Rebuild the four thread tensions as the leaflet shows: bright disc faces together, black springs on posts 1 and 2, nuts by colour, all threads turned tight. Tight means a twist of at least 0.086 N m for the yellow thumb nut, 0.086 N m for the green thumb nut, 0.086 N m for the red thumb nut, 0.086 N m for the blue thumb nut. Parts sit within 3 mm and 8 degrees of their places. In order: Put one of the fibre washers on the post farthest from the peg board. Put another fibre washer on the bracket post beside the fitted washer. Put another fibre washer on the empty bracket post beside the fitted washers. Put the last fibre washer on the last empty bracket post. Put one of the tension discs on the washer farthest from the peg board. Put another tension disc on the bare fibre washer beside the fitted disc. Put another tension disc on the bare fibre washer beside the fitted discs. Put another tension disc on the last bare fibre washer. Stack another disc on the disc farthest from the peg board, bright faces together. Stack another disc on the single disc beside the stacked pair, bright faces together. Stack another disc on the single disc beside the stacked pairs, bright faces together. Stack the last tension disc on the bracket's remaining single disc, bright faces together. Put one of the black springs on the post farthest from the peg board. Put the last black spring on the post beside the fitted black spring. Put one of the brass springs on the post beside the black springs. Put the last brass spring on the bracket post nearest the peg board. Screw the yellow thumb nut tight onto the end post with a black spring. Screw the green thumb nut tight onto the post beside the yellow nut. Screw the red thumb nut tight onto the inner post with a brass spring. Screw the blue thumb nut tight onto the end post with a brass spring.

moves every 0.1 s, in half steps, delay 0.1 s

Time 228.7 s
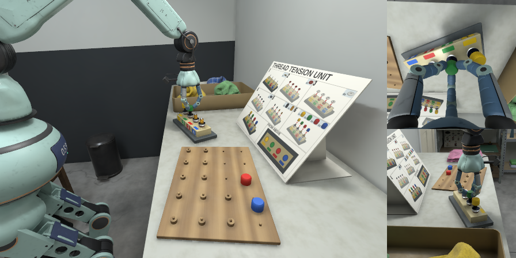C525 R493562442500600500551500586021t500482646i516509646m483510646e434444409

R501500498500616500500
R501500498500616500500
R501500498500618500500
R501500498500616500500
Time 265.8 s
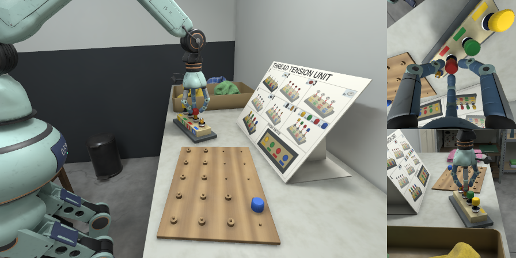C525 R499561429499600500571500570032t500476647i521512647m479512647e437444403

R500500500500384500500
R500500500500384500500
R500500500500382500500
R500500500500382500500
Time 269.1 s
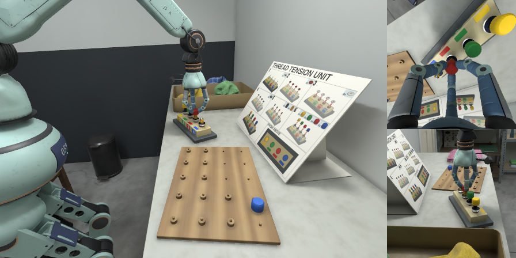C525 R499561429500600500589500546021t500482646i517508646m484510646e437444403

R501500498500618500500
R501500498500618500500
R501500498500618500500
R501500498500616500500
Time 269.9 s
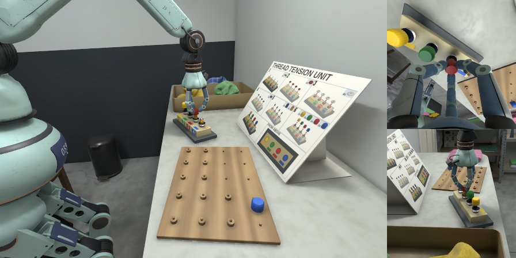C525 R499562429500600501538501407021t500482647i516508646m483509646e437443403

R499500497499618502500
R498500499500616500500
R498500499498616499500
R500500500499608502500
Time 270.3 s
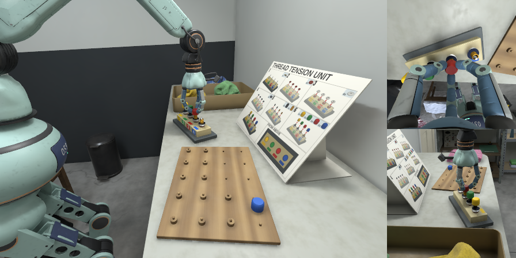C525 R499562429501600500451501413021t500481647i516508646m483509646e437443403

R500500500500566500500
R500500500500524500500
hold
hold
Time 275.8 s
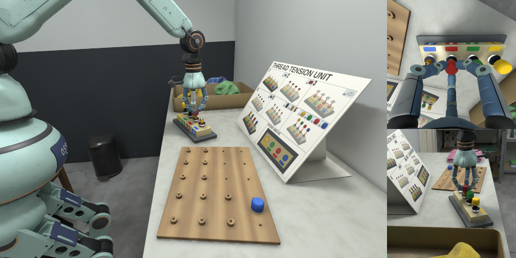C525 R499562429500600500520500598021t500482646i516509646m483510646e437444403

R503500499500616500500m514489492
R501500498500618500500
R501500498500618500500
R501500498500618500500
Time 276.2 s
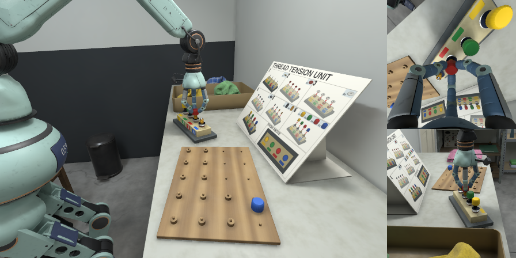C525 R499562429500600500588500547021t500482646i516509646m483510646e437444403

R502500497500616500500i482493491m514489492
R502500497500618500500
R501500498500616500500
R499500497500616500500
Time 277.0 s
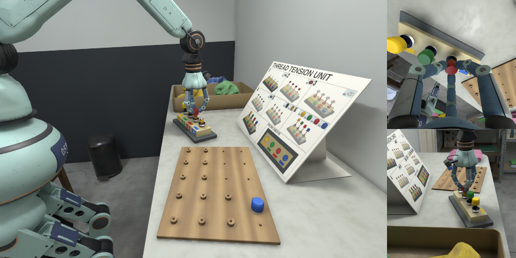C525 R499562429500600501526500403021t500482646i516509646m483510646e437444403

R499500497499616502500
R498500499499616502500
R498500499500608500500
R498500499498568499500
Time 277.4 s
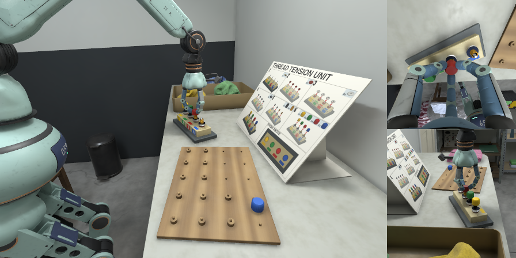C525 R499562429500600500442500419021t500482646i515509646m483509646e437444403

hold
R499500502500502500500
hold
Rt500508497i489496495m509493495
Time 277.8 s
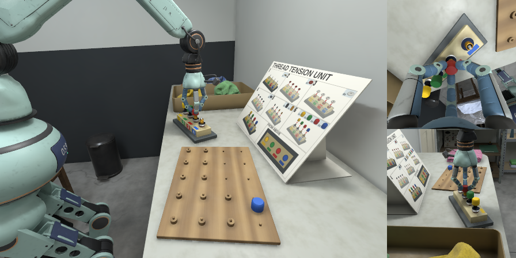C525 R499562429500600500420500440021t500482646i515509646m483509646e437444403

Rt500503499i496499499m503497499
Rt500499500i501500500m499500500
Rt500497500i502501500m497501500
R500500500500492500500t500497500i503502500m497502500
R500500500500450500500
R500500500500408500500m500501500
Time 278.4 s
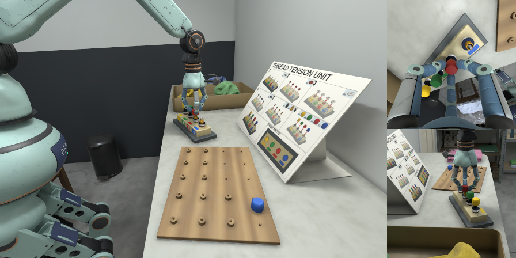C525 R499562429500600500422500438027t500478647i518510647m480510646e437444403

R500500500500388500500t500499500i502501500
R500500500500382500500
R500500500500382500500t500499500
R500500500500384500500
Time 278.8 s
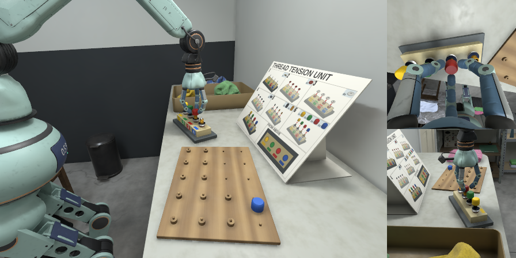C525 R499562429501600500489500401031t500477647i520512647m480512647e437444403

R501500498502384501500m499500500
R501500498502384501500
R500500500500384500500
R500500500500382500500
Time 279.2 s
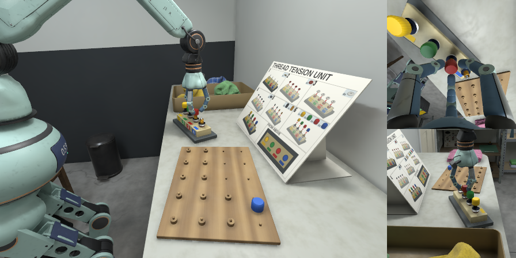C525 R499562429500600501577500437032t500476647i521512647m479512647e437444403

R500500500500382500500
R500500500500382500500
R500500500500384500500
R500500500500382500500
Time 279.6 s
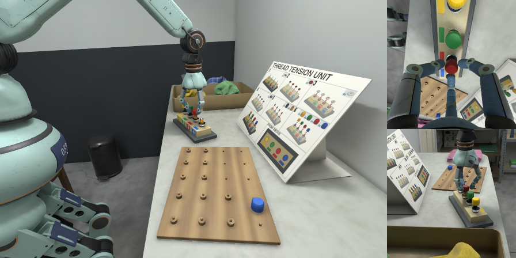C525 R499562429500600500600500510032t500476647i521512647m479512647e437444403

R500500500500382500500
R500500500500384500500
R500500500500384500500
R500500500500384500500
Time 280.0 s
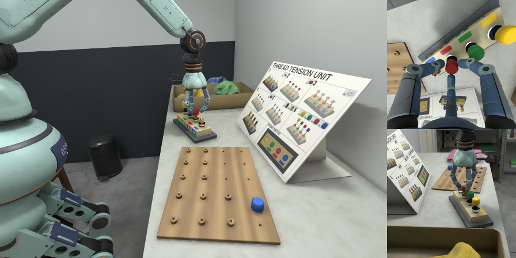C525 R499562429500600500545500589032t500476647i521512647m479512647e437444403

R500500500500382500500
R500500500500384500500
R500500500500384500500
R500500500500382500500
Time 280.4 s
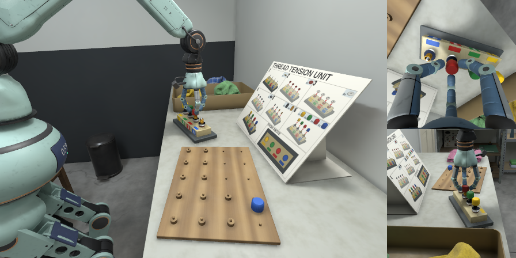C525 R499562429500600500469500595032t500476647i521512647m479512647e437444403

R500500500500384500500
R500500500500384500500
R500500500500384500500
R500500500500390500500
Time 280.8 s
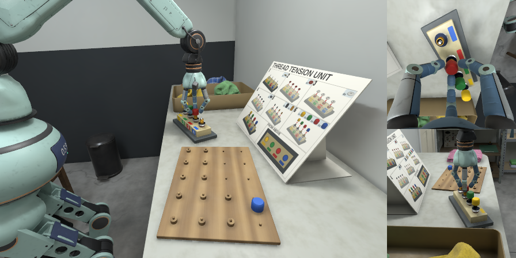C525 R499562429500600499407500536032t500476647i521512647m479512647e437444403

R499500502501434498500
R499500502501476498500
R500500500500496500500
hold
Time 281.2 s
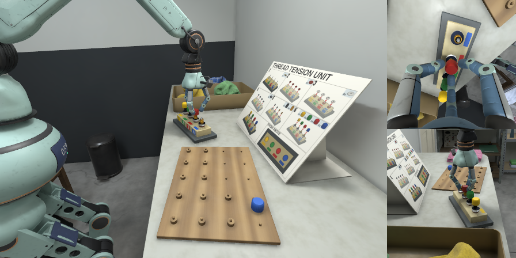C525 R499562429501600500401501484032t500476647i521512647m479512647e437444403

Rt500505500i495497500m505498500
hold
Rt500505500i495497500
Rt500503500i499499500m501500500
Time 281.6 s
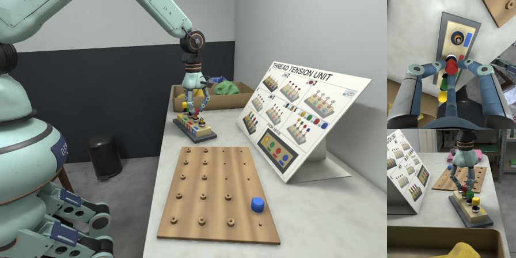C525 R499562429500600500401500484025t500480647i518510647m481511647e437444403

R500500500500502500500t500505498i493496497m507496497
Rt500510495i487493493m513493493
R500500500500508500500t500513493i482490489m517490490
R500500500500548500500i483491490
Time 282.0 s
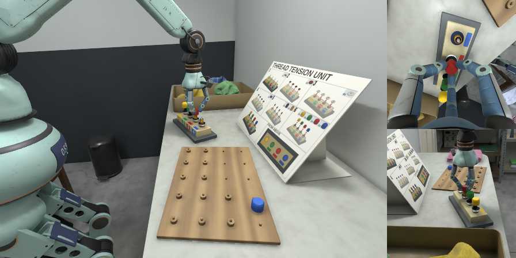C525 R499562429500600500401500485022t500482646i516509647m483510646e437444403

R500498500500590500500
R500498500500608500500
R500498500500612500500m516491492
R500498500500614500500
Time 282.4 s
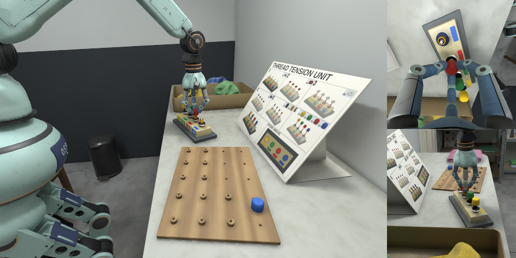C525 R499562429500600500413500550021t500482646i516509646m483510646e437444403

R500498500500614500500
R500498500500614500500
R502498501500614500500
R502498501500614500500
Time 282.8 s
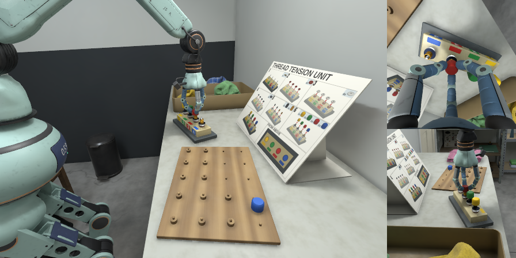C525 R499562429500600500482500598021t500482646i516509646m483510646e437444403

R501498498500612500500
R501498498500612500500
R501498498500614500500m515490492
R501498498500614500500
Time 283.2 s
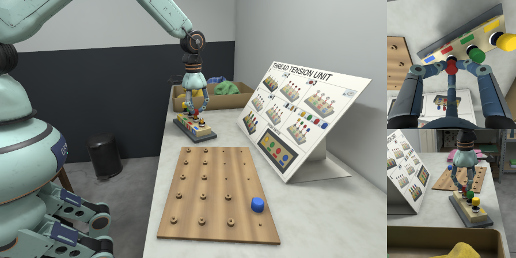C525 R499562429500600500563500578021t500482646i517509646m484510646e437444403

R501498498500614500500
R501498498500614500500
R501498498500614500500i482493491m513489492
R501498498500616500500
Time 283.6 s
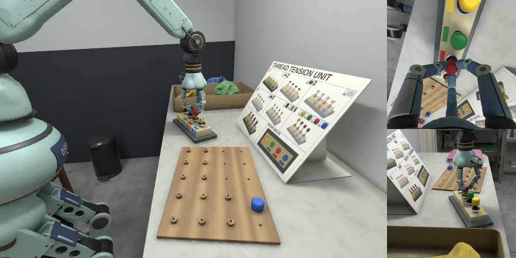C525 R499562429500600500600500503021t500481646i517508646m485510646e437444403

R500498500500614500500
R500498500500614500500i481495490m512488492
R501498498500614500500
R501498498500616500500i479498491m511486492
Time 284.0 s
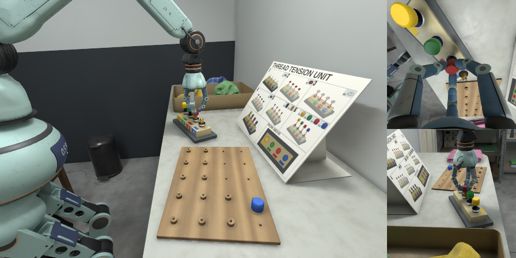C525 R499562429500600501567500426021t500481646i518505646m486512646e437444403

R501498498500612500500i479500491m510485492
R501498498500590500500i478501491m508483492
R499498497498566499500i479504492m507480492
R498496499498536499500i479506492m507478492
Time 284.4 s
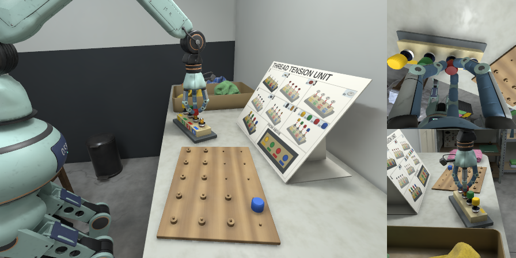C525 R499562429500600501500501400021t500482646i517502645m487515646e437444403

R498498499500514500500i479507492
hold
hold
Rt501510496i486500495m508485494
Rt500503499i495501499m502495499
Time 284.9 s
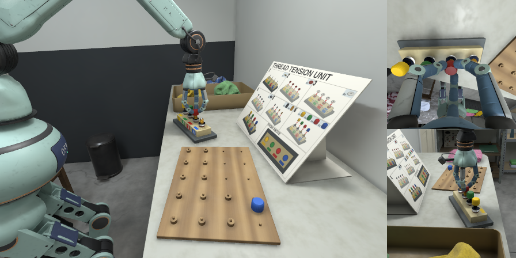C525 R499562429501600500490500401021t500481646i516504645m487515646e437444403

Rt500499500i501500500m499500500
R498496499500498500500t500497500i503502500m497501500
R498486499t500495500i504503500m495502500
R499472497499498502500t500493500i506508500m491500500
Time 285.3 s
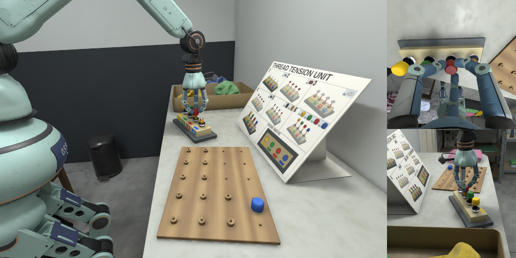C525 R499561429501600500490500400026t500478647i519504646m485516646e436443403

R503462488499482502500t500495500i504507501m493499501
R508460472500460500500t500498500i503506501m495497501
R517470440500436500500i501503500m498498500
R529484409500418500500i500502500
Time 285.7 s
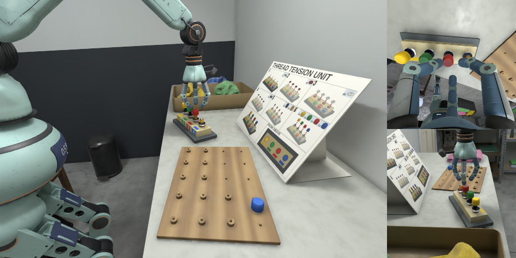C525 R500554426500600500505500400037t500473647i523511647m478515647e434440400

R535498388499408502500m499499500
R538508380500406500500
R536514379500408500500
R537516377498406499500
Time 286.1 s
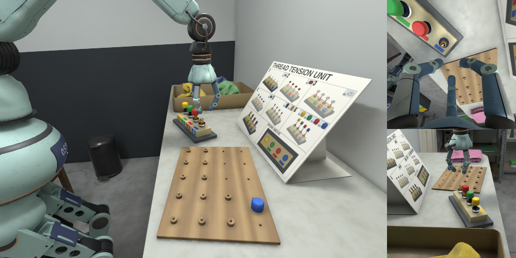C525 R508553400500600500571500430038t500473647i523513646m477513647e439440387

R537518377498406499500
R536522379498406499500
R537522381498408499500
R538524380500408500500
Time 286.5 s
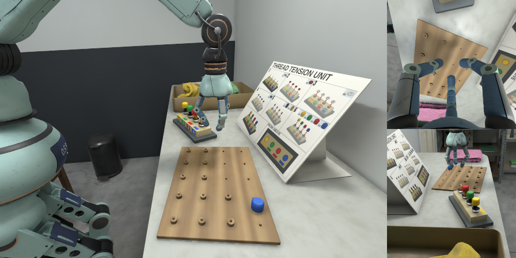C525 R515557376500600500599500485038t500473647i523513646m477513647e443444377

R536526379500408500500
R538528380499408497500
R537530381499406497500
R536532383498406499500
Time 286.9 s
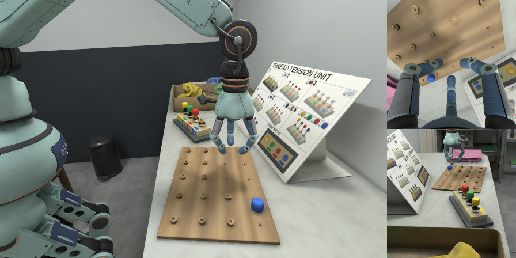C525 R524563346500600501580499559038t500473647i523513646m477513647e451459360

R533534395498408499500
R526536413499410497500
R517532442499426497500
R510526473498448499500
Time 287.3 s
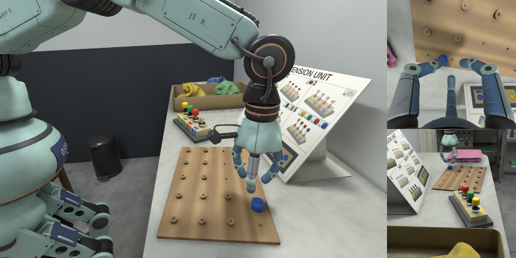C525 R531571325500600501525499597038t500473647i523513646m477513647e455476349

R504516493498472499500
R501508498
hold
hold
